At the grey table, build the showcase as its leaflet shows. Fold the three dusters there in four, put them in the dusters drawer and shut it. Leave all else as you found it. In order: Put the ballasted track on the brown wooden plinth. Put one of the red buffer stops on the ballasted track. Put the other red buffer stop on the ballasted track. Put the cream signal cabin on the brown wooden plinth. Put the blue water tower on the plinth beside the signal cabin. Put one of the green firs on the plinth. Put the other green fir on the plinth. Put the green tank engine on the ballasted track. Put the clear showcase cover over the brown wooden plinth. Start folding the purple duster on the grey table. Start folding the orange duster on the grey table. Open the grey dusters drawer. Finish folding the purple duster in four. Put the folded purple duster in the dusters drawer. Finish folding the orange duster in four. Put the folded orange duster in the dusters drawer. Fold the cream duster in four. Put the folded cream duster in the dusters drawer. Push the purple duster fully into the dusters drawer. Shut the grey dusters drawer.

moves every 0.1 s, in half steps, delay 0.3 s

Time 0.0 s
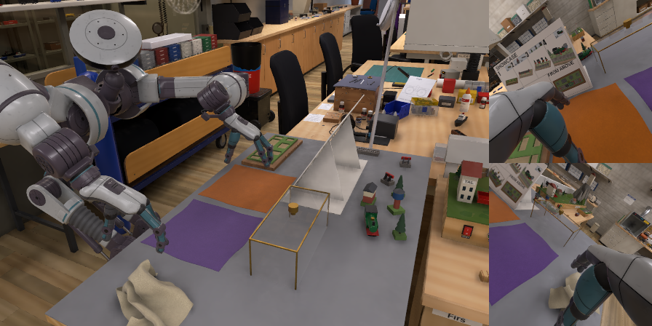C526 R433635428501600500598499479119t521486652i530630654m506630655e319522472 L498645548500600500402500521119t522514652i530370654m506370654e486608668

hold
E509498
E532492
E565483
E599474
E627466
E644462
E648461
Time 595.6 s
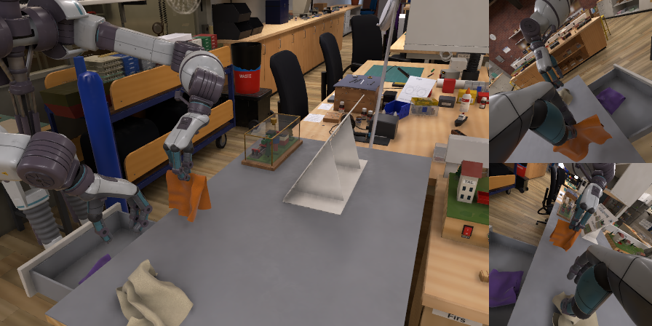C526 R426629428499600500573501569044t521526653i530590655m506591654e300557412 L454623484500600500545500589000t520456654i527436655m506436654e443567615

hold
hold
hold
hold
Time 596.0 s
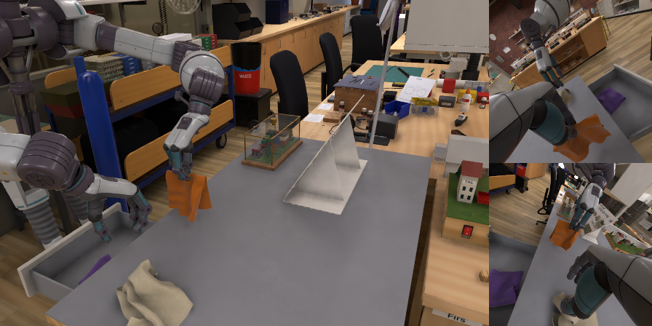C526 R426629428499600500573501569044t521526653i530590655m506591654e300557412 L454623484500600500545500589000t520456654i527436655m506436654e443567615

hold
hold
hold
L488500503
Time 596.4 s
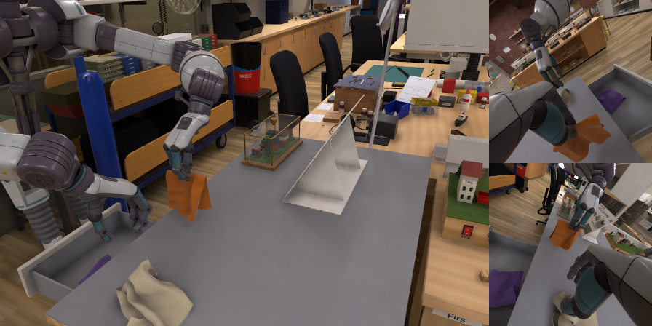C526 R426629428499600500573501569044t521526653i530590655m506591654e300557412 L454623484500600500545500589000t520456654i527436655m506436654e443567615

L475500508
L460500514
L451498519
L443498520
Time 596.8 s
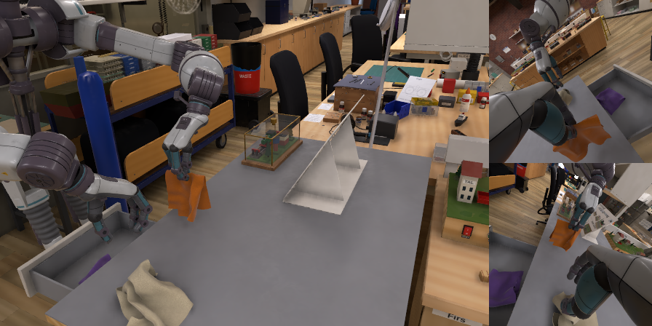C526 R426629428499600500573501569044t521526653i530590655m506591654e300557412 L452623485500600500545500589000t520456654i527436655m506436654e443567616

L436498519e501498530
L437500521
L435500522
L437504521
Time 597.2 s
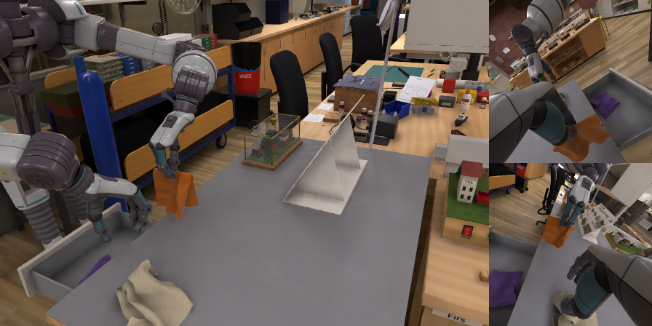C526 R426629428499600500573501569044t521526653i530590655m506591654e300557412 L440623489500600500545500589000t520456654i527436655m506436654e444568622

L437508521
L437512521e497504521
L437516521
L441518519
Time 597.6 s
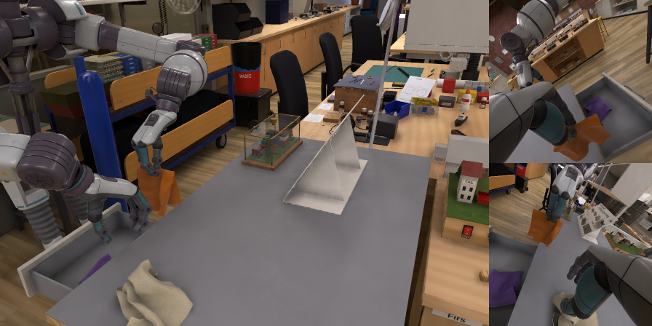C526 R426629428499600500573501569044t521526653i530590655m506591654e300557412 L427624493500600500545500589000t520456654i527436655m506436654e443569628

L447526519
L463538515
L478550510
R500500500 L490562507
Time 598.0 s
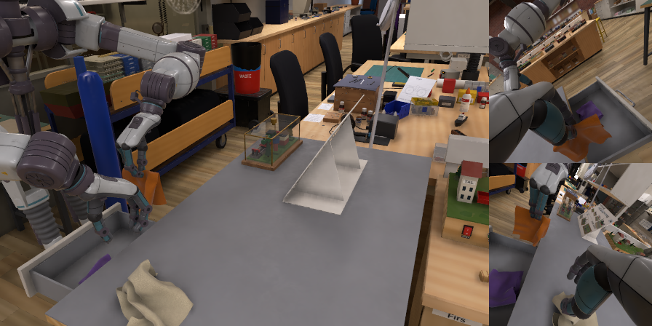C526 R426629428499600500573501569044t521526653i530590655m506591654e300557412 L415627498500600500545500589000t520456654i527436655m506436654e442571631

L495564504e491526504
L499566507e492524506
L503564510
L508564516
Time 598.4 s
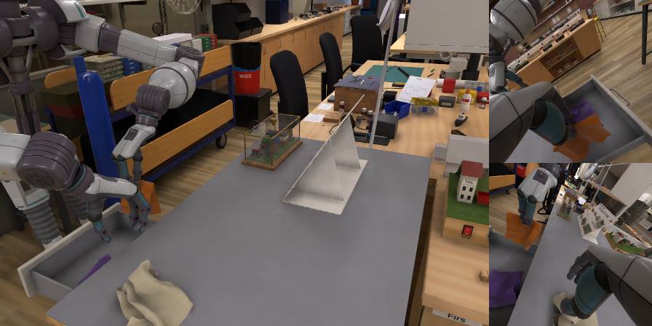C526 R426629428499600500573501569044t521526653i530590655m506591654e300557412 L412641499500600500545500589000t520456654i527436655m506436654e440577633

L512562521
L510560517
L507560505501500497500
L498556486502500495500
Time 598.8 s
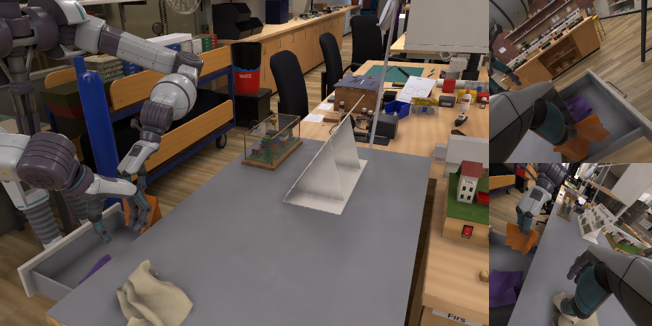C526 R426629428499600500573501569044t521526653i530590655m506591654e300557412 L413652502500600500545500589000t520456654i527436655m506436654e438582635

L490554469501500493500e492520464
L485550459500500491500e492520455
L483548455499500489500e490522452
L482546453498498487500
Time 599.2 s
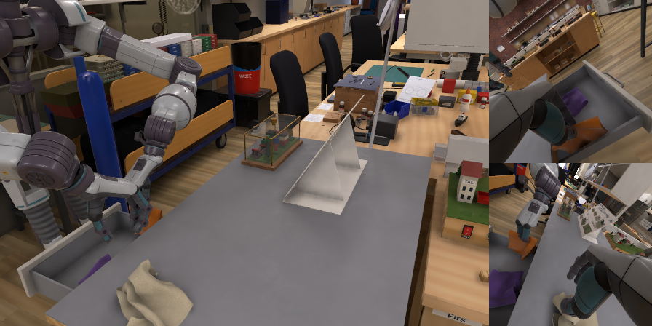C526 R426629429499600500573501569044t521526653i530590655m506591654e300557412 L413664501502600501545498589000t520456654i527436655m506436654e436588632

L484544452498498486500
L484544452499500483500
L486546451499500483500
L487544455497500484500
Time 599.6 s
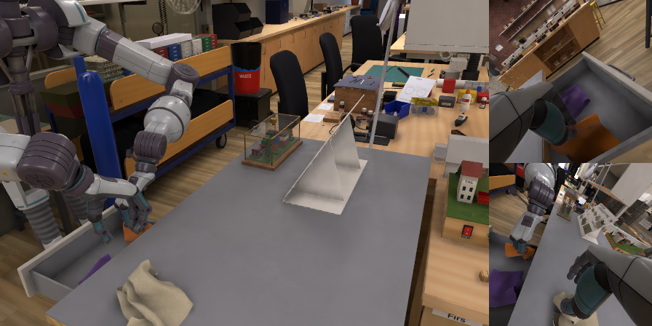C526 R426629428499600500573501569044t521526653i530590655m506591654e300557412 L410674491510599501544495590000t520456654i527436655m506436654e433593622

L492540460496500487500
L497534470495500489500
L499526479497500493500
L500516491
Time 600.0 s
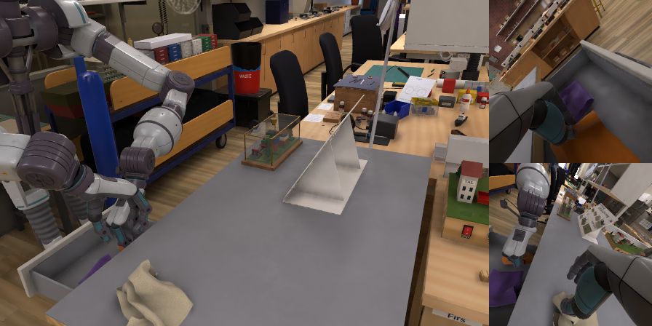C526 R426629428499600500573501569044t521526653i530590655m506591654e300557412 L408684481521598499543491590000t520456654i527436655m506436654e429598612

hold
hold
hold
hold
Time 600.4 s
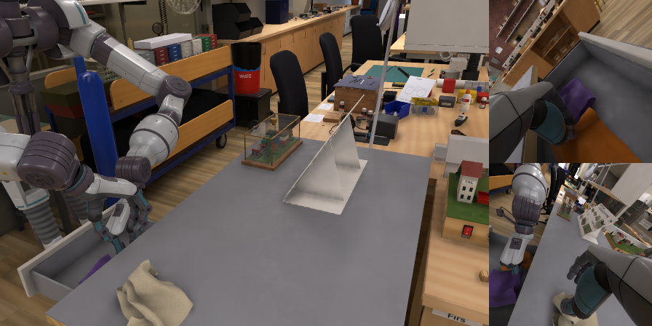C526 R426629428499600500573501569044t521526653i530590655m506591654e300557412 L408686479524597498543491590000t520456654i527436655m506436654e427600609

hold
hold
L500498500
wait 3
L498502496502498499500
L497502493503498496500
L495504489506498495500
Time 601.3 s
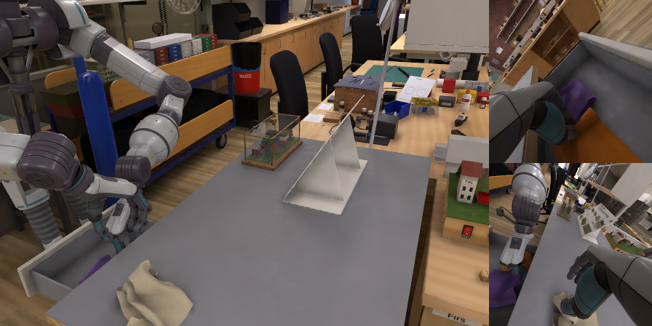C526 R426629428499600500573501569044t521526653i530590655m506591654e300557412 L408686479524597498543491590000t520456654i527436655m506436654e427600610

L496506487508498494500
L496508487507498497500
L497510488505498497500
L499510494
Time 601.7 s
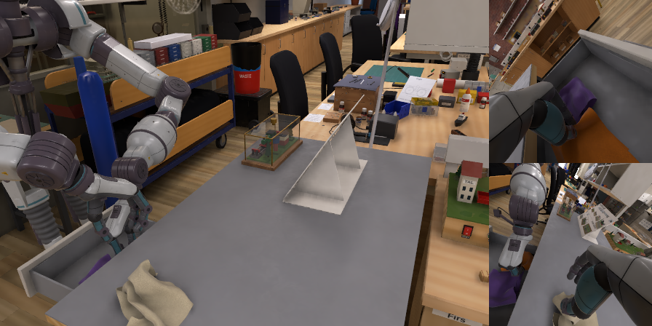C526 R426629428499600500573501569044t521526653i530590655m506591654e300557412 L407687477526596502541487590000t520456654i527436655m506436654e426601606

L498508496502500499500
L499504498502500499500
hold
hold
